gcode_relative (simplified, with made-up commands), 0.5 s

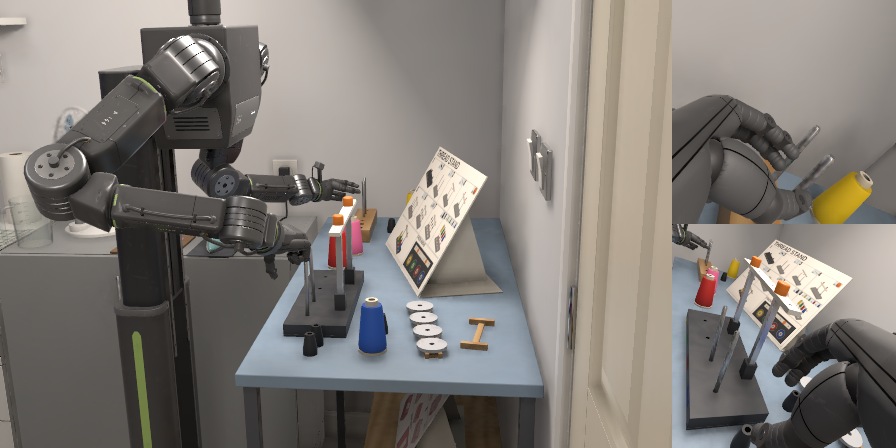R 247 -274 1034, -10 45 -89, 57 76 32, 40, tips 13 13 105, 20 65 106, 5 66 105, -8 34 55, -18 33 50. L 272 629 974, 94 24 -23, 25 -97 0, 24, tips 12 -21 105, 20 -58 105, 5 -58 105, -8 -33 55, -18 -32 50. Base. Camera 522 -1547 1449, -14 96 -25, 99 13 -3

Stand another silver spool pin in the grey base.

T1 G91 G1 X0.0 Y0.0 Z0.0 A0.0 B0.0 C0.0 S40.0
T2 G91 G1 X11.5 Y3.1 Z-4.6 A0.0 B0.0 C0.0 S0.0
T2 M100 (thumb) 0.1 -10.2 0.1
T2 M100 (index) 0.0 9.6 0.1
T2 M100 (middle) 0.2 9.4 0.1
